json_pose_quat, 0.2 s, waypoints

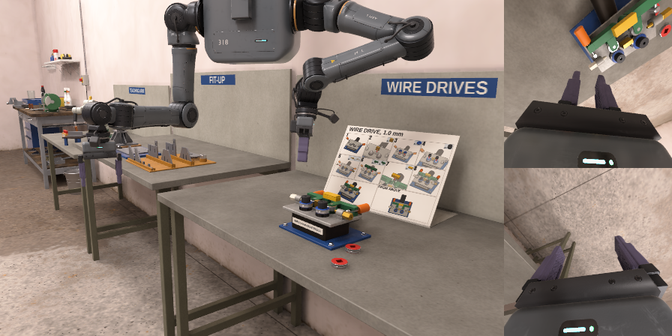R 407 -366 137, 4 1 -100, 65 -76 2, 94. L 206 228 201, 24 -3 -97, 97 12 23, 30. Base. Camera 1463 452 442, -93 -29 -21, -29 96 -1
{"right": {"position": [0.407, -0.366, 0.137], "rotation": [0.003, 0.937, 0.349, 0.019], "gripper": 0.094}, "left": {"position": [0.206, 0.228, 0.201], "rotation": [0.099, 0.659, 0.743, 0.068], "gripper": 0.030}, "base": [0.000, 0.000, 0.000]}

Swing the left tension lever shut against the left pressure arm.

{"right": {"position": [0.407, -0.367, 0.137]}, "left": {"position": [0.264, 0.185, 0.229], "rotation": [0.092, 0.660, 0.742, 0.074], "gripper": 0.092}}
